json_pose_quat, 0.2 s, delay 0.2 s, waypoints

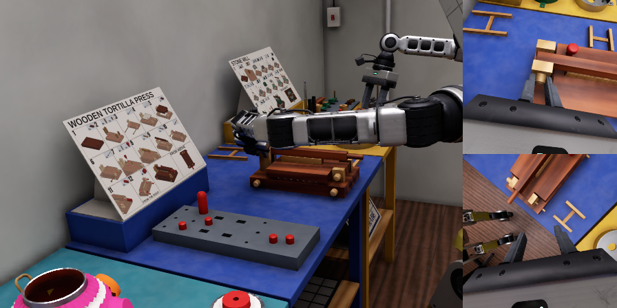R 520 -43 232, 0 34 -94, 100 0 0, 56. L 655 301 113, 50 -50 -71, -79 -60 -13, 19. Base. Camera -711 977 643, 87 -36 -33, -41 -91 -9
{"right": {"position": [0.520, -0.043, 0.232], "rotation": [0.125, -0.697, -0.695, -0.122], "gripper": 0.056}, "left": {"position": [0.655, 0.301, 0.113], "rotation": [0.113, 0.818, -0.430, 0.365], "gripper": 0.019}, "base": [0.000, 0.000, 0.000]}

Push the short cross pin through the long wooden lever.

{"right": {"position": [0.520, -0.043, 0.233], "rotation": [0.126, -0.697, -0.695, -0.124]}, "left": {"position": [0.655, 0.301, 0.112], "rotation": [0.112, 0.817, -0.430, 0.368], "gripper": 0.024}}
